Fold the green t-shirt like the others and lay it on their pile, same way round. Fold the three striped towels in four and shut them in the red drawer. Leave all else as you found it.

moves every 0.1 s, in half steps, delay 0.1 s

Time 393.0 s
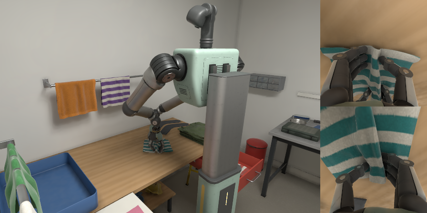C517 R488688610496600497400496495025t500480644i523522647m500522646r477522646e554580580 L494688575503600502400503496023t500519642i523479646m500479646r477480645e459586513

Rt500504499i500497499m500498499r500499500 Lt500491498i500507499m500507499r500507499
Rt500507498i500496499m500496499r500497500 Lt500501503i500502501m500502501r500502501
Rt500508498i500496499m500495499r500496500 Lt500504504i500499502m500502501r500499502
Rt500514495i500493498m500492498r500492498 Lt500505504i500498502m500500501r500498502
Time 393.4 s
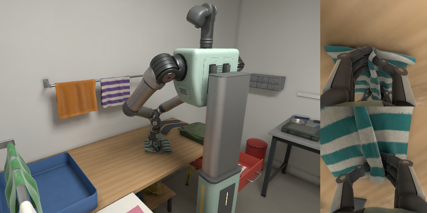C517 R488688610496600497400496495021t500482643i523520646m500521646r477522645e554580579 L494688575503600502400503496002t500506638i523489644m500486644r477490643e459586513

R508502496t500514495i500492498m500492498r500491498 Lt500509504i500495502m500497502r500495502
Rt500513495i500492498m500492498r500491498 Lt500509504i500496502m500497502r500495502
Rt500509496i500493498m500493498r500493499 Lt500508504i500496502m500497502r500495502
Rt500505499i500496499m500494499r500496500 Lt500508504i500497502m500497502r500496502
